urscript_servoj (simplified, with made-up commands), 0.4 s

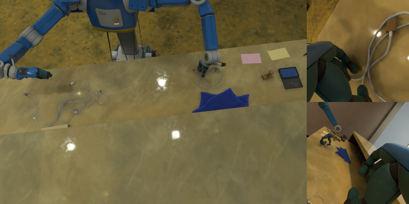R joints 66 50 -19 57 122 -101 -54, 609 -221 297, -14 45 -88, 7 89 45, 17, tips 17 24 107, 17 70 108, 6 43 74. L joints 48 105 -80 85 120 -74 169, 382 603 14, 44 -11 -89, 89 20 41, 16, tips 17 -26 107, 17 -69 107, 6 -44 73. Torso joints 527. Base. Camera 1065 407 1226, -36 -7 -93, -9 100 -5
right: servoj([1.1451, 0.8751, -0.3278, 1.0017, 2.1228, -1.7658, -0.9353])
right: rq_move(209)
right: set_thumb([0.017, 0.024, 0.107])
right: set_index([0.017, 0.070, 0.108])
right: set_middle([0.006, 0.043, 0.074])
left: servoj([0.8419, 1.8314, -1.4026, 1.4811, 2.1021, -1.2892, 2.9565])
left: rq_move(213)
left: set_thumb([0.017, -0.026, 0.107])
left: set_index([0.017, -0.069, 0.107])
left: set_middle([0.006, -0.044, 0.073])
set_torso([0.527])
set_base([0.000, 0.000, 0.0000])

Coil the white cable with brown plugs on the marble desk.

right: rq_move(210)
right: set_index([0.017, 0.070, 0.107])
right: set_middle([0.007, 0.043, 0.074])
left: servoj([0.8440, 1.8352, -1.4003, 1.4841, 2.1019, -1.2932, 2.9582])
left: rq_move(216)
left: set_index([0.017, -0.068, 0.108])
left: set_middle([0.006, -0.043, 0.074])
